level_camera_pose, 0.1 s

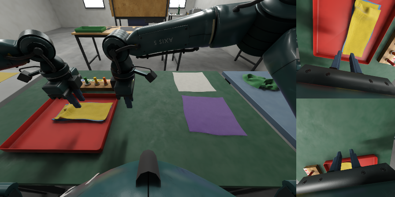R -71 288 289, 0 100 7, 0 7 -100, 25. L -271 288 290, 0 100 7, -1 -7 100, 25. Base. Head 0 43. Camera 432, 0 68 73, 100 0 0
R482572322500600507500507400025 L432572323500600507499493600025 B500500500 E500500

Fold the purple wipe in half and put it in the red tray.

B496467500
